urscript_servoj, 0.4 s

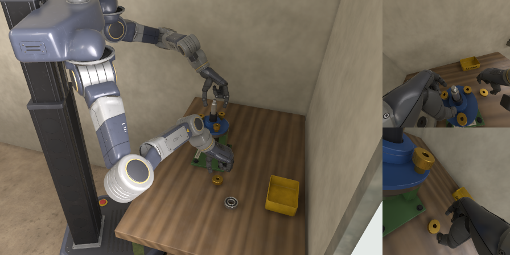R joints 65 59 -112 108 20 -61 63, 460 -197 71, 0 -1 -100, 100 0 0, 32, tips 15 14 124, 15 79 125, 6 43 74, -10 40 66, -21 39 59. L joints 34 69 -84 109 48 -67 69, 466 -13 235, -8 -36 -93, -98 22 0, 37, tips 15 -11 125, 15 -82 126, 6 -44 74, -9 -40 66, -22 -39 59. Torso joints 581. Base. Camera 248 -970 821, 11 81 -58, 99 -12 2
servoj([1.1423, 1.0241, -1.9615, 1.8836, 0.3470, -1.0639, 1.0932]) # right
rq_move(170) # right
set_thumb([0.015, 0.014, 0.124]) # right
set_index([0.015, 0.079, 0.125]) # right
set_middle([0.006, 0.043, 0.074]) # right
set_ring([-0.010, 0.040, 0.066]) # right
set_little([-0.021, 0.039, 0.059]) # right
servoj([0.5998, 1.2042, -1.4636, 1.9092, 0.8405, -1.1647, 1.2007]) # left
rq_move(157) # left
set_thumb([0.015, -0.011, 0.125]) # left
set_index([0.015, -0.082, 0.126]) # left
set_middle([0.006, -0.044, 0.074]) # left
set_ring([-0.009, -0.040, 0.066]) # left
set_little([-0.022, -0.039, 0.059]) # left
set_torso([0.581])
set_base([0.000, 0.000, 0.0000])

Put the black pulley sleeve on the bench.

servoj([1.1424, 1.0246, -1.9610, 1.8848, 0.3477, -1.0648, 1.0932]) # right
servoj([0.5686, 1.1862, -1.4548, 1.8993, 0.8532, -1.1208, 1.2034]) # left
set_middle([0.007, -0.044, 0.074]) # left
set_base([0.000, 0.000, -0.0002])
